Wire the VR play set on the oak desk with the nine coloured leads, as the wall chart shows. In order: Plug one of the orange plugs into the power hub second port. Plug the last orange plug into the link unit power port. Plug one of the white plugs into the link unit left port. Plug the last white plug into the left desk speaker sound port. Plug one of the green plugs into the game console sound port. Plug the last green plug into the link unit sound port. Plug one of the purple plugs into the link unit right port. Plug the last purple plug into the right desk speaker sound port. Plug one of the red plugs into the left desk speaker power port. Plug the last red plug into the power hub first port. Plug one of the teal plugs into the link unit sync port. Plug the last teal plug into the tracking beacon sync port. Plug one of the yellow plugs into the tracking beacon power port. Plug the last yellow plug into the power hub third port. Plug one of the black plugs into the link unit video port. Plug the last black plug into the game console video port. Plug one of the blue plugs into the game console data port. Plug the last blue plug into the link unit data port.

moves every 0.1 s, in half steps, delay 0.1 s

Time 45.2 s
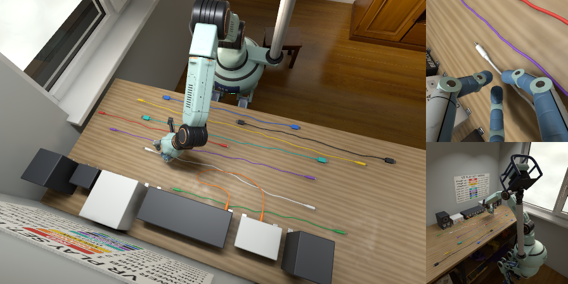C566 R436706336439578515576563482015t500485646i514508647m486508647e492612398

R459504508500512500500
R456506506500512500500
R455512509500514500500
R459514508
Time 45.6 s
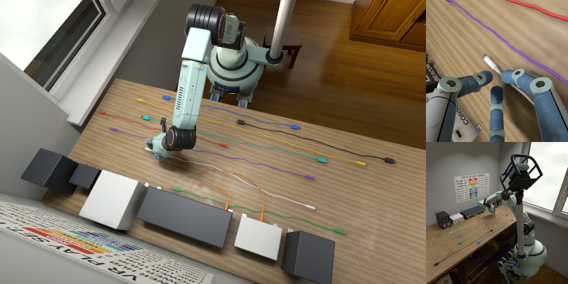C566 R427707337441578520574563475015t500485646i514508647m486508647e488616396

R465516508501504502500
R477518507
R485520504
R490520503
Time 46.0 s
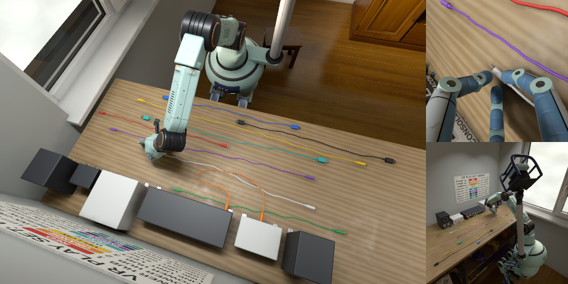C566 R420711339441577522573563473015t500485646i514508647m486508647e485619394

R496516501
R500508500
Ri501502500m500502500
hold
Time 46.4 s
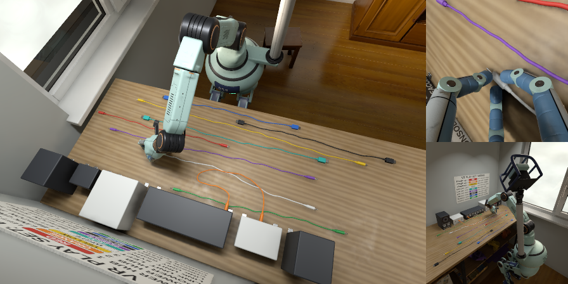C566 R420713339441577522572563473014t500485646i513506646m487506646e485619394

Ri501504500
Ri499502501
Rt500504498i494499498m505499498
Rt500509496i488495495m511495495
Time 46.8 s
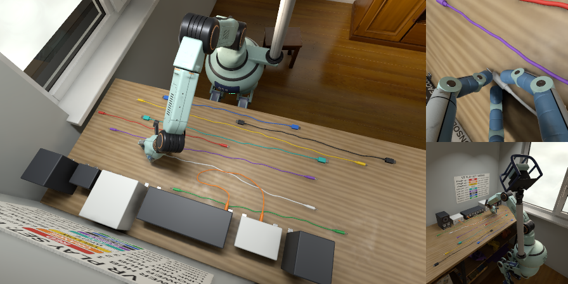C566 R420713339441577522572563473012t500485646i512506646m487506645e484619394

Rt500514493i483492490m517492490
Rt500513493i482491488m518491488
Rt500516490i473487479m527487480
Rt500519487i470486474m530486475
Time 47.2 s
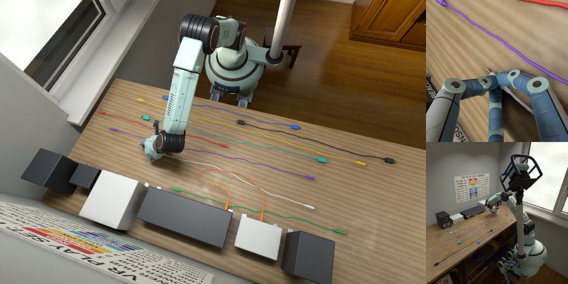C566 R420714339441577522573563473000t500495642i509502644m491503644e484620394

R500496500t500518487
R500494500
R500492500
R500492500
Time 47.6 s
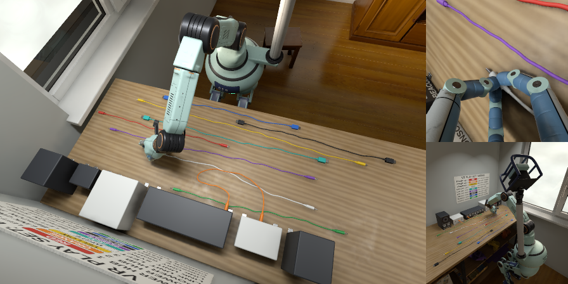C566 R420713339441577522573563473000t500496641i509502644m491502644e485619394

R500488500
R500484500
R500480500
R499478498
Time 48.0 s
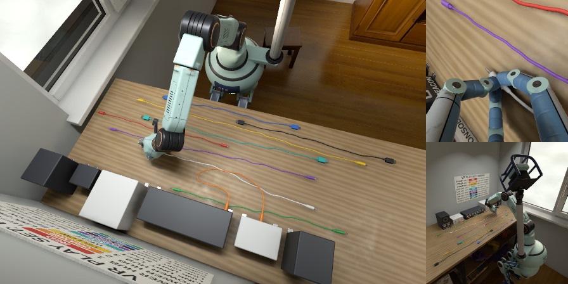C566 R420709339441577522573563473000t500496641i509502644m491502644e485618395

R499478498t500516489
R500478500
R500486500
R500494500
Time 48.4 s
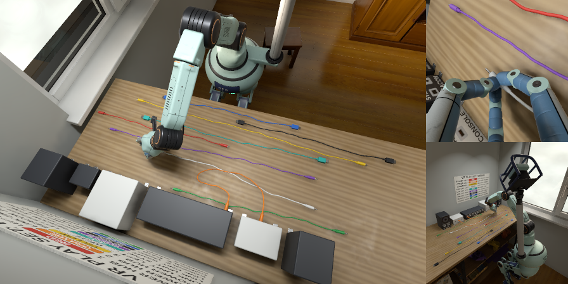C566 R420705339441577522573563473000t500497641i509502644m491502644e486616397

hold
hold
R504478499500498500500
R511456495500492500500
R526446490500480500500
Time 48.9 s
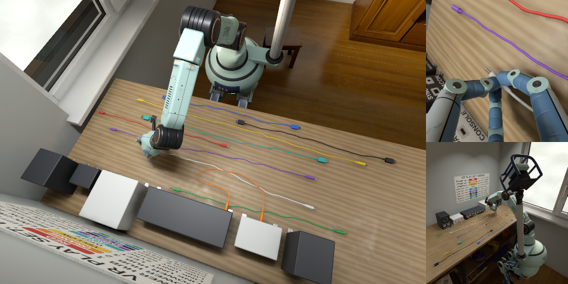C566 R420702339440577521573563474000t500497641i509502644m491502644e487614398

R541446484500470500500
R558452477500462500500
R571464471499458498500
R578474467499456498500
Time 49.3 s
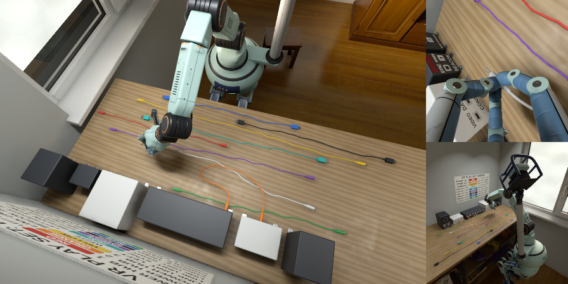C566 R430691335437577507577563492000t500497641i509502644m491502644e494605406

R582482466500456500500
R582490468500456500500
R584492466499454498500
R582496466499456498500
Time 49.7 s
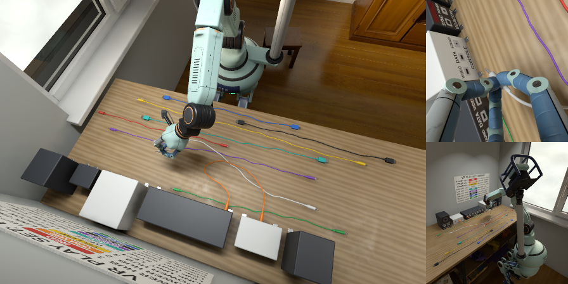C566 R448688326438577485575563518000t500497641i509502644m491502644e500599413

R582500466499456498500
R584502466500456500500
R582506466500456500500
R579510465499456498500
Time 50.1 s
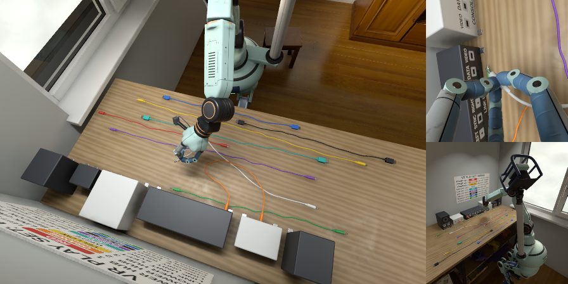C566 R466688318446577467565563542000t500497641i509502644m491502644e503597415

R581514464499454498500
R576518461499456498500
R574526460499456498500
R565534452499456498500
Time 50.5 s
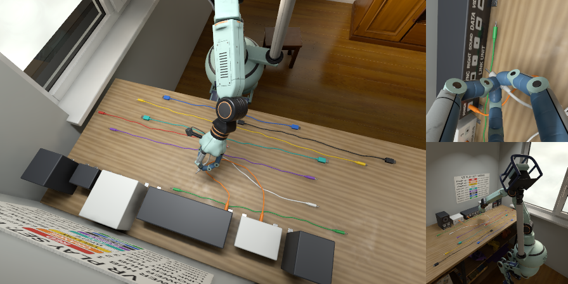C566 R484691310461578451548563561000t500497641i509502644m491502644e505598414

R550540450499458498500
R531544447499464498500
R515544450499472498500
R502540456498484501500
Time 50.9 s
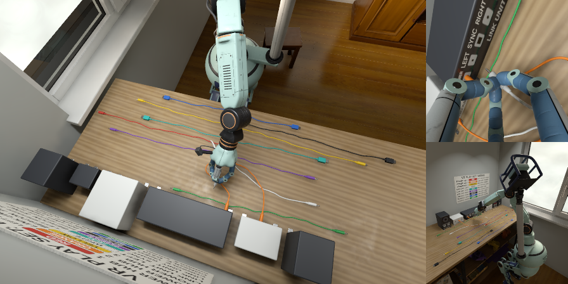C566 R495700299476578442529562573000t500497641i510502644m491503644e505604406

R494530464498494501500
R494518481
hold
hold
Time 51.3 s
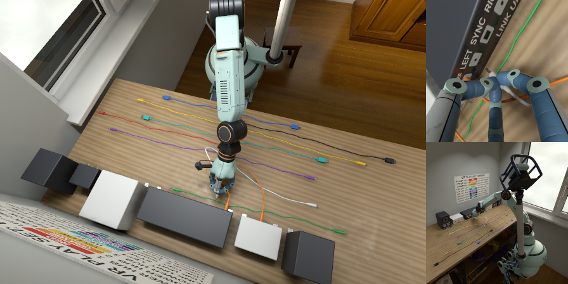C566 R494706292479578441525563574000t500497641i510502644m491503644e505607401

hold
R499500498
hold
hold
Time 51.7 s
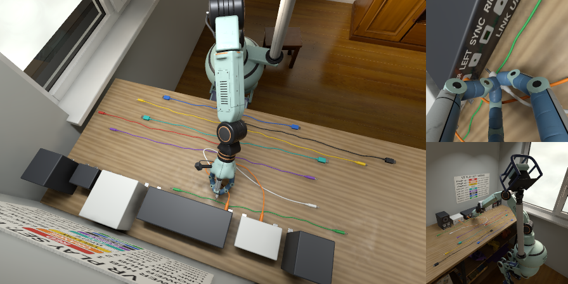C566 R494705292479578441525563574000t500497641i510502644m491503644e505608401

R497498488498498501500
R495498476496498501500
R493500477496498501500
R494500481
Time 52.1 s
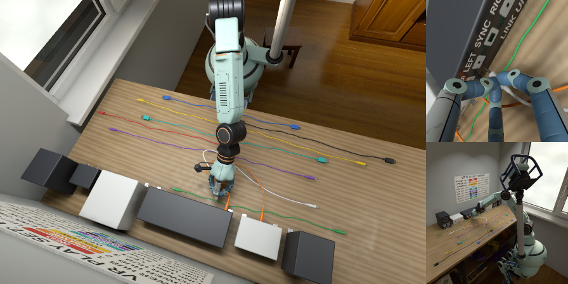C566 R494705289480577439524564573000t500497641i510502644m491503644e505609399

R494500487
R497500488
R497500490
R498500492
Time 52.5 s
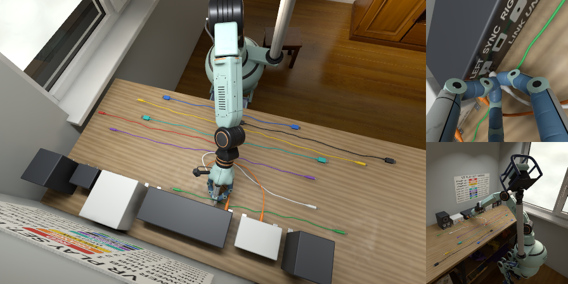C566 R493705286480576439524565573000t500497641i509502644m491503644e504611398

R498500494m530486474
hold
R499500496
hold
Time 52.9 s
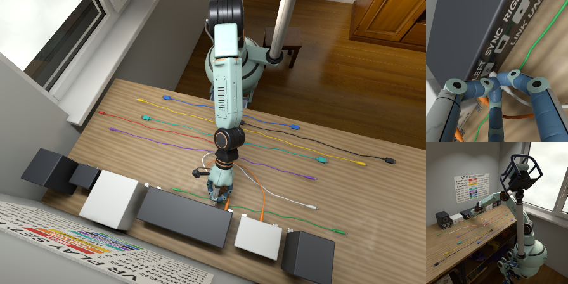C566 R492705286480576439524565573000t500497641i509502644m491503644e504611397

hold
R498500494
R498500492
R497500490
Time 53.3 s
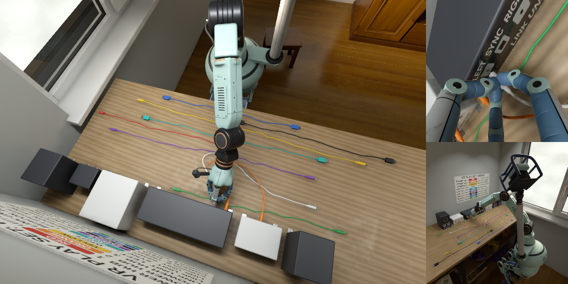C566 R492705285480576439524564573000t500497641i509502644m491503644e504611397

R499502490
R499500490
Rt500514489i470486474m529485474
R498500494t500507494i477490483m522489483
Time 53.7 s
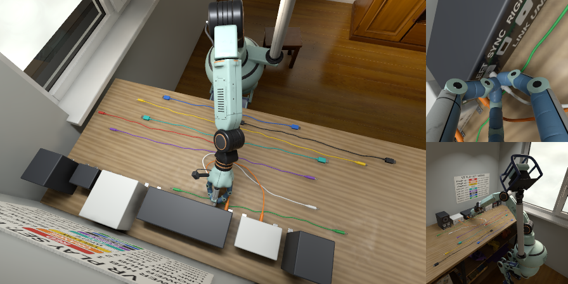C566 R492705284479577439524564573000t500498640i509503644m491503644e504612396

R499498498t500494502i493499496m506498496
R501500504490500503500t500484506i506506502m494506502
R503502510483500505500t500485506i508508503m492507503
R504504513481500506500i509508503m491508503
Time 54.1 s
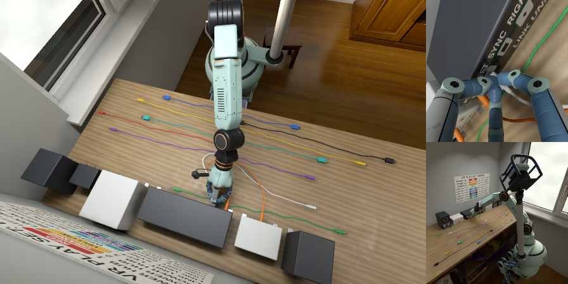C566 R492705285478573436523568570009t500487644i511505644m489505644e505610398

R503504512483500505500i505505502
R503504510483500505500i501501500m499501500
R503506512479500508500
R504508513474498510500m501499500
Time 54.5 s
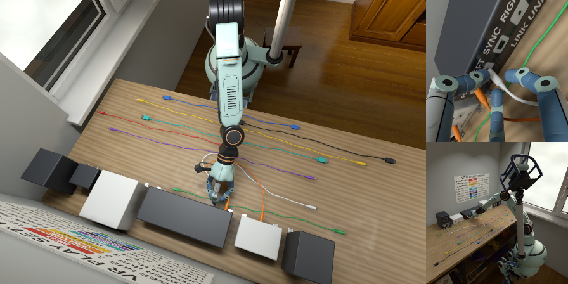C566 R492706287475563426520578560024t500480647i517511647m482510646e505609399

R506508515467498509500t500501500
R508508514465498510500t500505498i495497498m504498498
R510508512469498509500t500505500i496498500m504498500
R506506507481498506500t500504500i497498500
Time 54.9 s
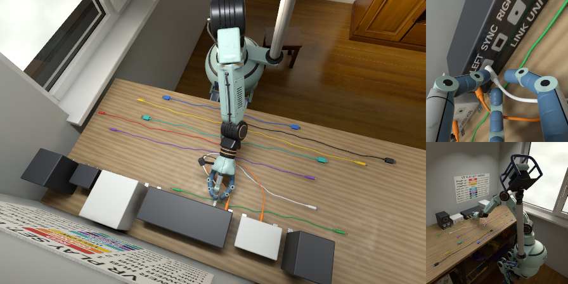C566 R494707290473543414513590541018t500483646i515509646m485508645e506612396

Ri498498501m502500501
Rt500507497i492495496m508496496
Rt500504500i497498500m503499500
Rt500503501i497499501m502499501
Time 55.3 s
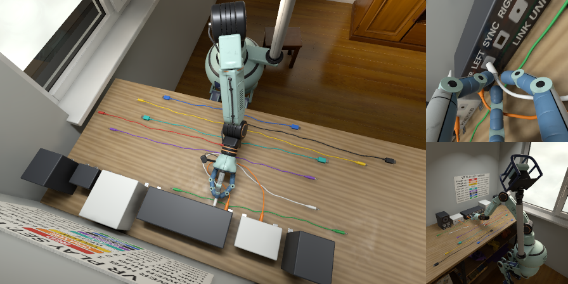C566 R495707290473538411511593536006t500489645i510506645m490505644e506612396

Rt500497502i499499502
Ri497498501m503499501
Rt500497500i496497500m504498500
Ri495497500m504498500
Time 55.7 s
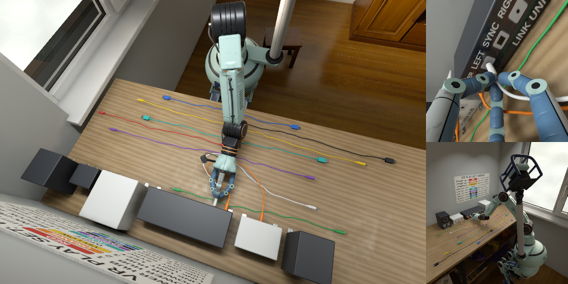C566 R494707290473538411511593536006t500487647i509505647m491505647e506612396

Ri494497500m505497500
Ri498499499m506497499
Rt500501500i496498498m504499499
Rt500508497i487493492m512494493
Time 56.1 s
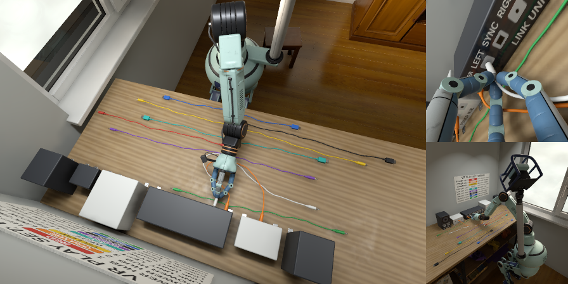C566 R495707291473538411511593536005t500486647i508503648m492503648e506612396

Rt500507497i487495494m510496494
hold
hold
R496500495
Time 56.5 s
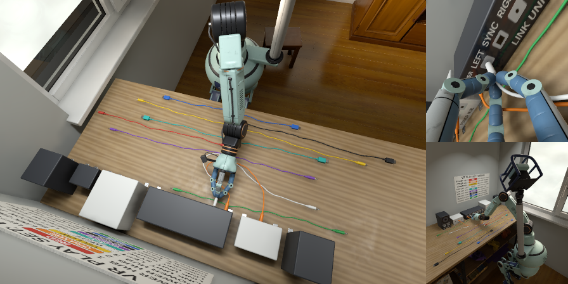C566 R495707291473538411511593536002t500490646i508502648m492502648e506612396

R496500493498502501500
R494498487
R493498483
R492498479i488495494
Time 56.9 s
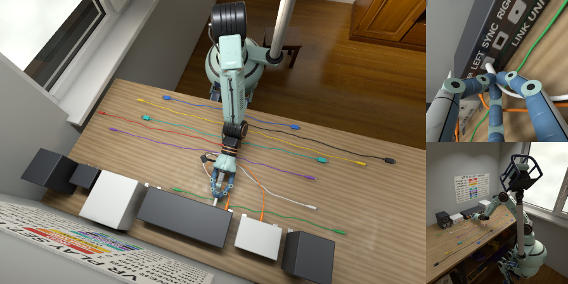C566 R494707290472537411511593535001t500491645i507503648m492503648e506613395

R491498477t500504499i487494493m512495494
R491498477t500504498i486493492m514494493
R492498479t500505498i485492491m515493492
Rt500505497i484491490m516492491
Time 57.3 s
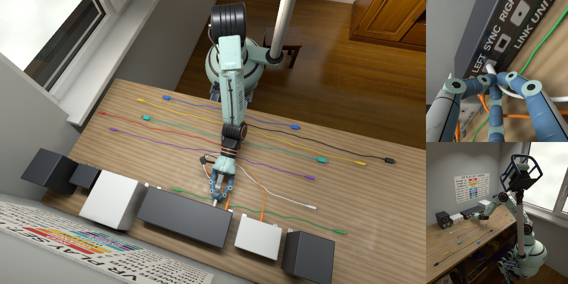C566 R494707289472538412511593536001t500492644i507504648m492504648e506613395

Rt500506497i483490489m517492490
Ri482490489m518491489
Rt500507497i481489488m519490489
hold
R494500487t500503498i487493491m513494492
R496500493t500494501i500500497m501500497
R497500497t500489502i509505499m493505499
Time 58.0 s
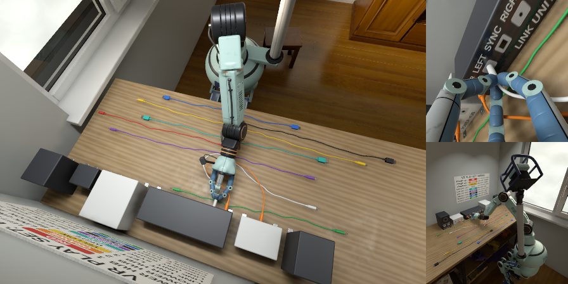C566 R493707289472537411511593536001t500493644i507504647m491504647e506613395

R500498500t500488503i510506500m491506500
R501496504i510505501m491506501
R504492507502498501500t500497501i504502501m493505501
R506486513509494504500
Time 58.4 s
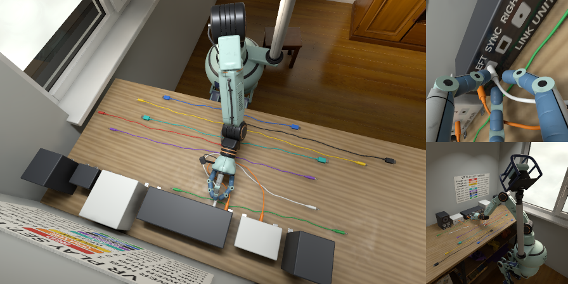C566 R493706289472537411511593535023t500480647i517510647m483509646e506612396

R509478518518488505500
R514474519527480507500
R520472517534472509500m501499500
R525470516538464508500m502498500
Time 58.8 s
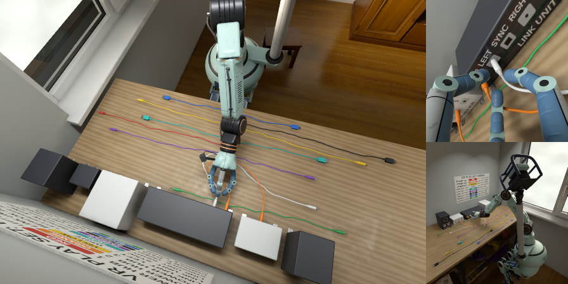C566 R496702293480549415502587550026t500480647i517510647m480512647e505605404

R531470514538456508500t500504500i497498500m505497500
R530476510533456505500m505497500
R526482505526460503500t500504498i495497498m504497498
R528482502521460502500t500509496i489494494m510494495
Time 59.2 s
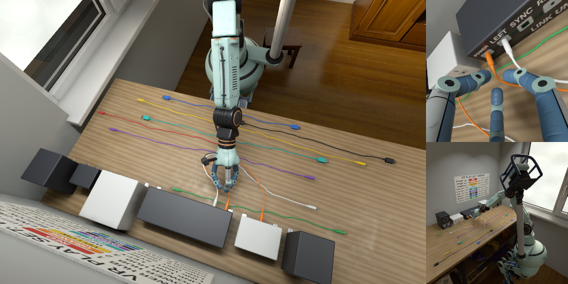C566 R503697296500569428479571567018t500483647i515508647m485509647e503601410

R534480501521452500500t500501500i500501500m501500500
R537482500520444498500t500498502i503502502
R537486498518442497500
R534488496515440494500i502501501m498501501
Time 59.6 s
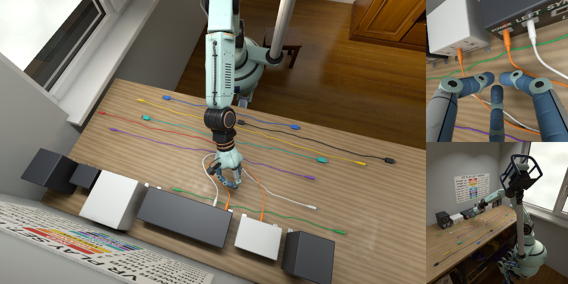C566 R511693297523579443453560565013t500485647i513507646m487508646e501603407

R534490494510440491500t500499500
R531494493507442490500
R529496494503446489500
R525500493501452489500
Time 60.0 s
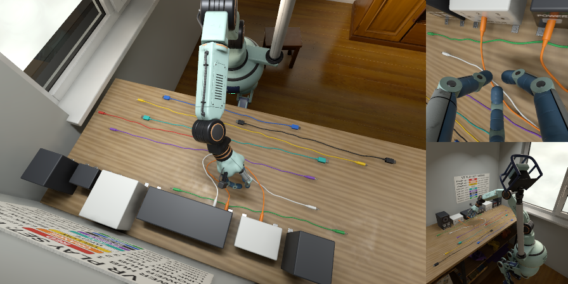C566 R519691297548581465432559544016t500484647i514508647m486508646e499611398

R526502495500464492500
R524506495500476494500
R516504497499488496500
hold
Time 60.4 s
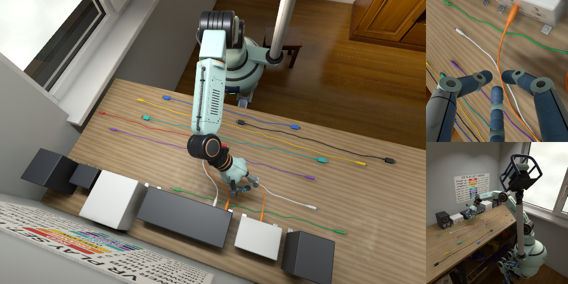C566 R524692296558578478427562527016t500484647i514508647m486508647e498617392

hold
hold
B500501500
B500504500
B500509500
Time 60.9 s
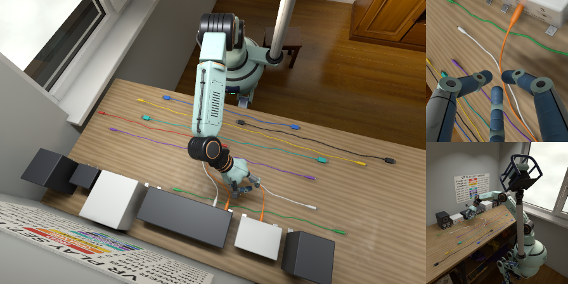C566 R524692296559578478427563527016t500484647i514508647m486508646e499617392

B499515500
B499521500
B499525500
B499529500
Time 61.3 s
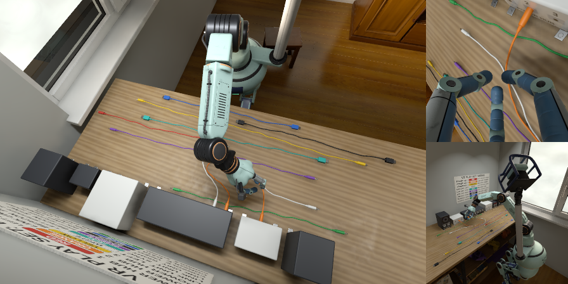C566 R531692294559578478427563527016t500484647i514508647m486508646e507617390

B499533500
B499535500
B499535500
B499536500
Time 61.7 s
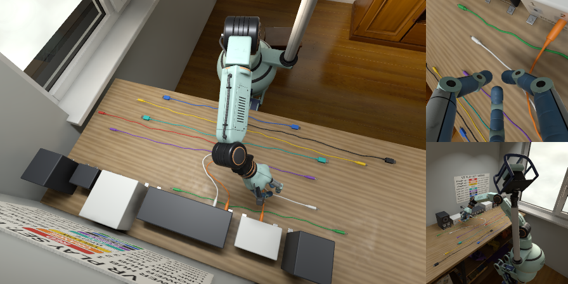C566 R545692290559578478427563527016t500484647i514508647m486508646e521617386

B499534500
B499531500
B499528500
B499524500
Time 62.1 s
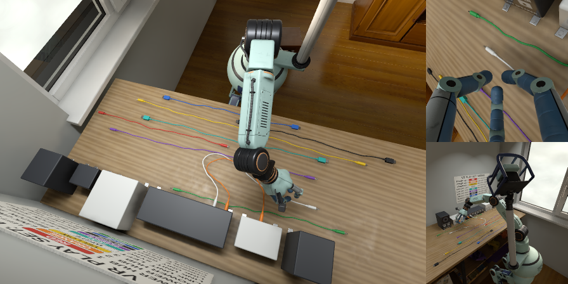C566 R559692286559578478427563527016t500484647i514508647m486508646e534617382

B499520500
B499514500
B500508500
hold
